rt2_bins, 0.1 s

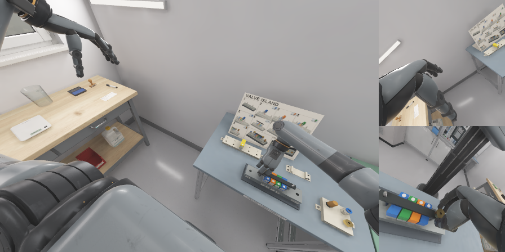R 541 -146 107, 2 2 -100, -97 26 -1, 24, tips 17 27 124, 25 67 125, 6 68 124, -13 40 66. L 330 509 553, 0 0 -100, -100 0 0, 96, tips 17 13 122, 29 -106 123, 6 -107 125, -18 -107 121. Base. Camera 119 41 721, 58 35 -73, 51 -86 0

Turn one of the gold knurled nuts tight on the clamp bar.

0 128 129 128 128 128 167 203 128 128 128 128 129 128 128 129 128 128 128 128 128 128 128 128 128 128 0 128 128 128 128 128 128 128 128 128 128 128 128 128 128 128
